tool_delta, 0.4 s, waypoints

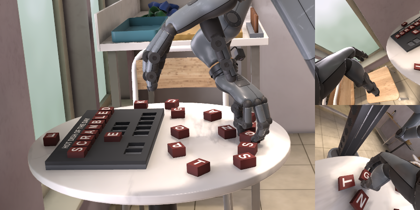R 181 395 1096, 0 100 -1, 58 -1 -81, 35, tips 16 21 124, 26 73 124, 6 73 124, -13 40 67. L 41 184 773, 0 100 0, 100 0 0, 96, tips 17 13 122, 29 -106 123, 6 -107 125, -18 -107 121. Base. Camera 419, -2 28 96, 100 6 0

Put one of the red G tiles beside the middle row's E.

R495496480500500506483t501506499i500497500m500497500r500500500 L500500500 B500500500
